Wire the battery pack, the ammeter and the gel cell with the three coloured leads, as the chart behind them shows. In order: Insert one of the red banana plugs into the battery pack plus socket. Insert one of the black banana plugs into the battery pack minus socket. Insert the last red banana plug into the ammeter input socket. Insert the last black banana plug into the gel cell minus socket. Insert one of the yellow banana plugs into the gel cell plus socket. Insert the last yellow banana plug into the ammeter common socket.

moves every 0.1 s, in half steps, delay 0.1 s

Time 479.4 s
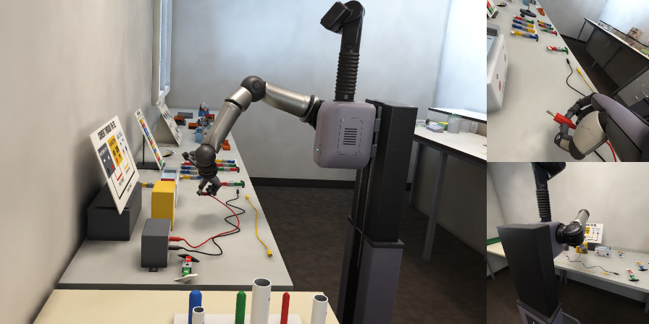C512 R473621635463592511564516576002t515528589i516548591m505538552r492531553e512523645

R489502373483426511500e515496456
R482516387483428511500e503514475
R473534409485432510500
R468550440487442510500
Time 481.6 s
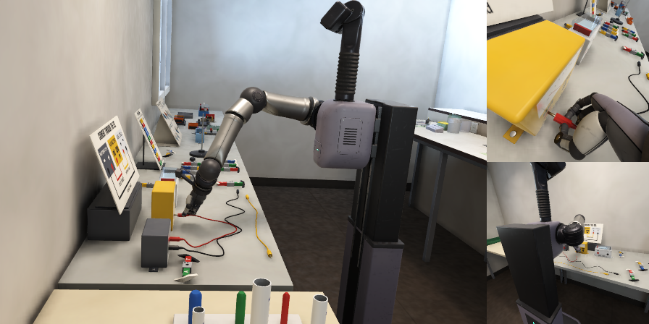C512 R459631606461586468498534594002t515528589i516548591m505538552r492531553e511533638

R497498499501502502500t500501501i500499500m500499510r500503503
R492496497501506502500t500505499i500496498m500499509r500503502
R490496495500508500500t501508497i501492496m500499504r500502500
R488498496500510500500t502510496i502491495m500500497r500500497
R484498498500512500500t502511494i502489493m500500497r500500497
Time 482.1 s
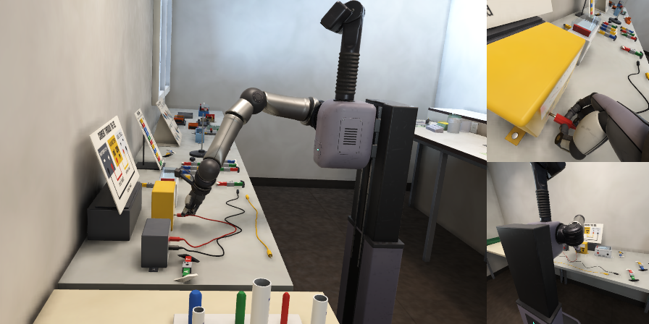C512 R459630606460586469500534594002t514528590i515548592m505537560r492533554e511533637

R484500498500514500500t502514493i502487492m500500497
R483498496500514500500t503515492i501485491m500500497r500500498
R483496496498512501500t503517491i500484489r500500498
R483498496500510500500t505519489i502482487m500500498r500500498
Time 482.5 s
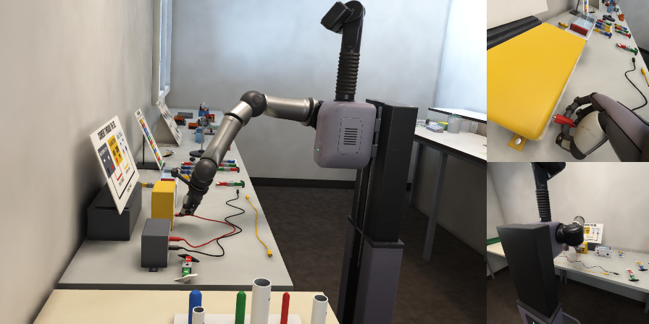C512 R457630606458586472507534594000t512529590i517548591m505537556r492533551e511536636

R484500498i504482487m500501498r500500498
R487500499501504502500t506520488r500501498
hold
hold
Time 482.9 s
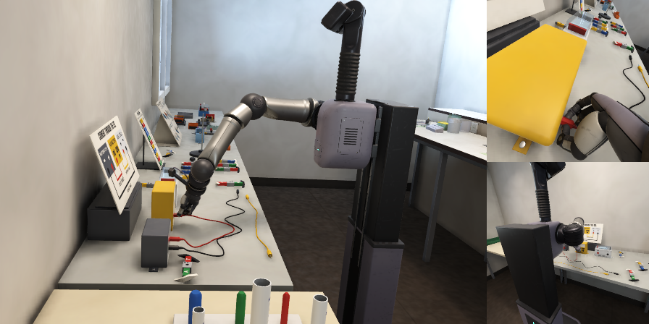C512 R455630606457586474511534593000t511529590i516548591m505537553r492533549e511538636

R491498499500500500500
Rr500501499
hold
hold
R498498501r500501500
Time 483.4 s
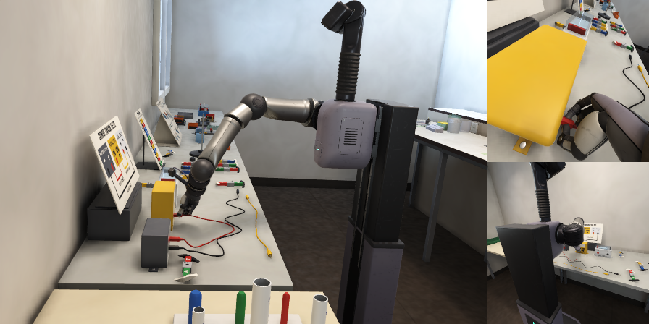C512 R455630606456586474511534593000t511530590i516548591m505538553r492535547e511538636

R503498501t505514493i502487492m500500502r500500501
R504496500t504502499i500499498m500499506r500499504
R507494502t503494501i498508500r500498506
R517482504t503492501i498510500m500500505r500498506
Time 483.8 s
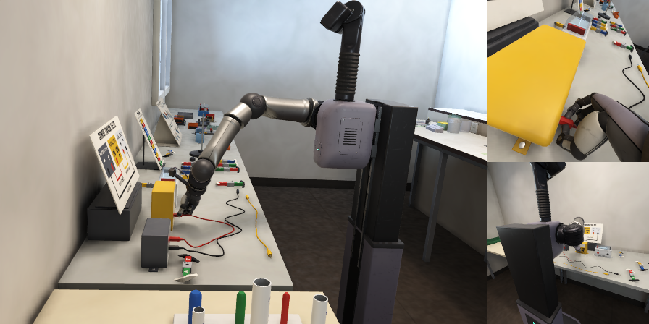C512 R456630606456586474511534593001t512529590i516549591m505537556r492535549e511537636

R531470507t502492501i498509500m500500505r500500505
R543458511t501496500i499504500r500500503
R547454512t500499500
R538464509
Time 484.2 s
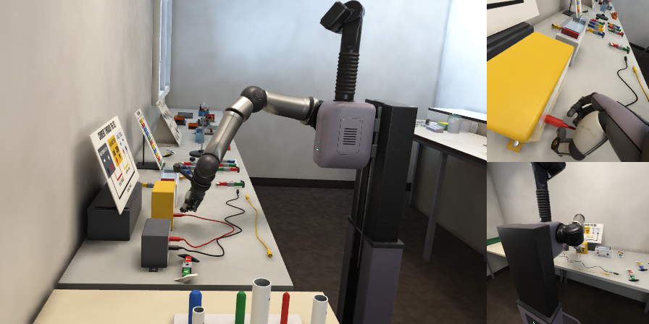C512 R460626607456586474511534593013t515521591i514558591m505536562r492534555e512532637

hold
R511490502
hold
hold
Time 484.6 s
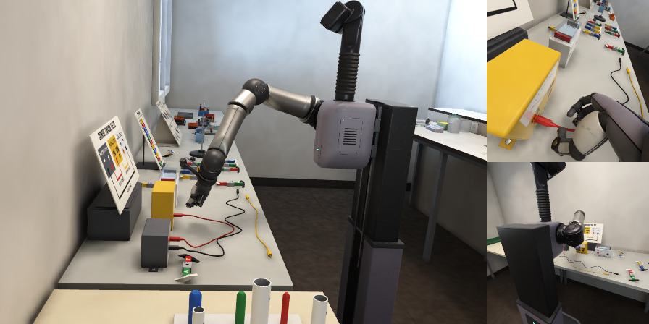C512 R464622608456586474511534593013t514522591i514558591m505537562r492534556e513526638

hold
R513498527501512497500
R524496557505524496500
R537496589506536493500e501472530
R546494607508542493500
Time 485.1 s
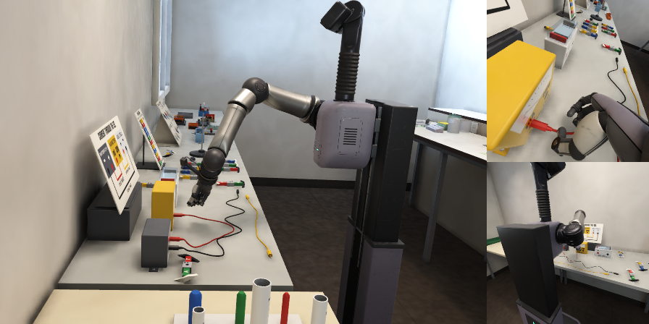C512 R465622611456587477516533593013t514522591i514558591m505537562r492534556e513524640

R550494618510548492500
R552494622509550490500
R552494623511550489500
R552494623511550489500
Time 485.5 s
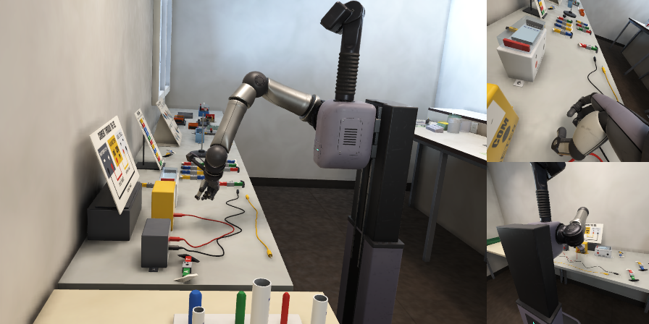C512 R472622629456589491539528588013t514522591i514558591m505537562r492534556e513519647

R552494623511550489500
R552494623511550489500
R552494623511550489500
R550494624509550490500e505488562
